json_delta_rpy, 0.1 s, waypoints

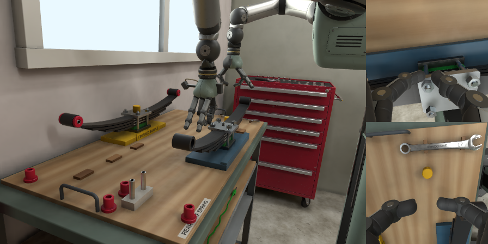R 460 -300 187, -1 -1 -100, -100 0 1, 23, tips 0 -21 128, 23 98 133, 0 20 131, -23 102 129. L 426 129 115, -3 -7 -100, -18 -98 7, 7, tips 0 15 144, 23 -90 139, 0 -10 145, -23 -89 140. Base. Camera 148 967 343, 39 -89 -26, -91 -41 5

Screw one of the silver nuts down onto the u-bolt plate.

{"right": {"position": {"x": -3.2, "y": 0.2, "z": 1.5}, "rotation": {"roll": -0.1, "pitch": 0.2, "yaw": -0.4}, "thumb": {"thumb_x": 0.0, "thumb_y": -0.5, "thumb_z": 0.1}, "index": {"index_x": 0.0, "index_y": 3.7, "index_z": -3.6}, "middle": {"middle_x": 0.0, "middle_y": -0.1, "middle_z": 0.1}, "ring": {"ring_x": 0.0, "ring_y": -0.1, "ring_z": 0.1}}, "left": {"position": {"x": -17.1, "y": 1.4, "z": -1.2}, "rotation": {"roll": -0.7, "pitch": 0.4, "yaw": -16.4}, "grip": 0.03, "thumb": {"thumb_x": 0.0, "thumb_y": -3.0, "thumb_z": -1.1}, "index": {"index_x": 0.0, "index_y": -3.4, "index_z": -2.6}, "middle": {"middle_x": 0.0, "middle_y": 0.4, "middle_z": -0.9}, "ring": {"ring_x": 0.0, "ring_y": 0.4, "ring_z": 0.2}}, "base": {"forward": -0.7, "left": -0.1, "turn_left": 0.1}}
